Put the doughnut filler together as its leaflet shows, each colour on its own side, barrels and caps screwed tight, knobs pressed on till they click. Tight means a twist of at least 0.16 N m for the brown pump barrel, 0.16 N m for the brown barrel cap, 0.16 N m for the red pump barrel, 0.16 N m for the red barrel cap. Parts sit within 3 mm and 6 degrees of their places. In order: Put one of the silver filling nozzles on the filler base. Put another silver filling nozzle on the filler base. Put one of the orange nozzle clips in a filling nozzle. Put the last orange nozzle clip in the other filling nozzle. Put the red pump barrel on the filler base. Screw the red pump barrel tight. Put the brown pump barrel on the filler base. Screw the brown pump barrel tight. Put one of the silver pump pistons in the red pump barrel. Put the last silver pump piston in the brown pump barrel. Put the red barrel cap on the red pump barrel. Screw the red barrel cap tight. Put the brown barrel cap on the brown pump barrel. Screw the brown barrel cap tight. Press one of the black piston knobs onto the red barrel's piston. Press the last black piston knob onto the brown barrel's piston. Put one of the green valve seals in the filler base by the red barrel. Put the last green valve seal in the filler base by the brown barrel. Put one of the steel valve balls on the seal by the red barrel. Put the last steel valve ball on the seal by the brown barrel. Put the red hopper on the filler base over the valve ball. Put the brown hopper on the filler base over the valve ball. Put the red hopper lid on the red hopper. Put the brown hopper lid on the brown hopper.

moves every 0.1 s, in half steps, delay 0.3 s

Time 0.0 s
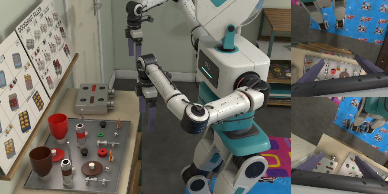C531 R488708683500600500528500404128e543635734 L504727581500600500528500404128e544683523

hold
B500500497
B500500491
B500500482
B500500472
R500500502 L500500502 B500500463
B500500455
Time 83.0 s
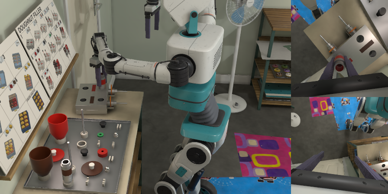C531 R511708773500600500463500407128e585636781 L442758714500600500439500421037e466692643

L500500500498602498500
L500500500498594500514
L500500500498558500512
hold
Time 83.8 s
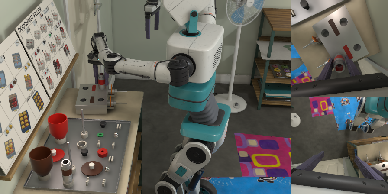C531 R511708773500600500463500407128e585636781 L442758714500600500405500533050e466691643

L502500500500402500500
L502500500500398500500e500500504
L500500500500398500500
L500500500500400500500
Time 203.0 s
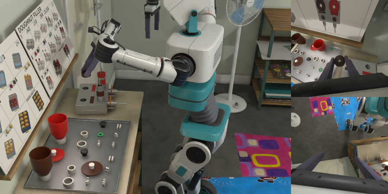C531 R511708773500600500463500407128e585635781 L428714667447582479462500593042e463656606

L537600536500506500500e487536537
L534598527e487538533
L524576520502504500500
L515548513
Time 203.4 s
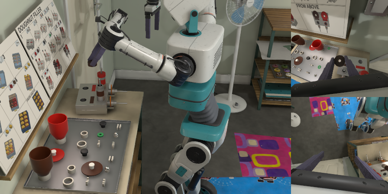C531 R511708773500600500463500407128e585635781 L435711678446582481467500594042e466650616

L508524505500502498500
hold
hold
L500500500
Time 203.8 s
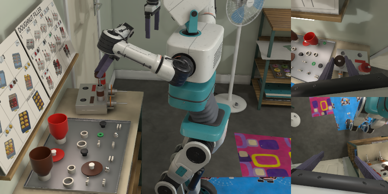C531 R511708773500600500463500407128e585635781 L441728682445582483469499595042e464657622

hold
L500504500
L500510500
L500512500
L500510500
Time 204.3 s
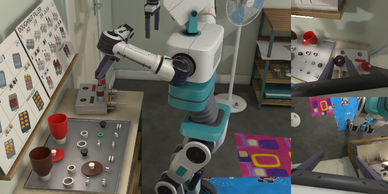C531 R511708773500600500463500407128e585635781 L441729682445582483470500595042e464657622

L502510500
L502512500
L500512500
L500510500
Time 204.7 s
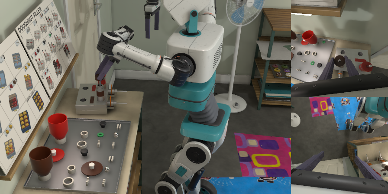C531 R511708773500600500463500407128e585635781 L441731682445582483470500595042e463659622

L500510500
L500512500
L500512500
L500508500
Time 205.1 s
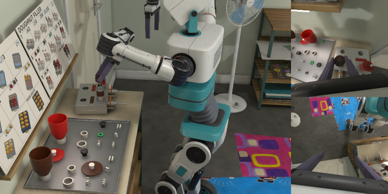C531 R511708773500600500463500407128e585635781 L441733682445582483470500595042e463660623

L500504500
hold
hold
hold
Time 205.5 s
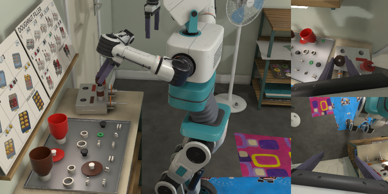C531 R511708773500600500463500407128e585635781 L441736682445582483470500595042e463661623

L500504500
L500508500
L500510500
L498512500
L498512500
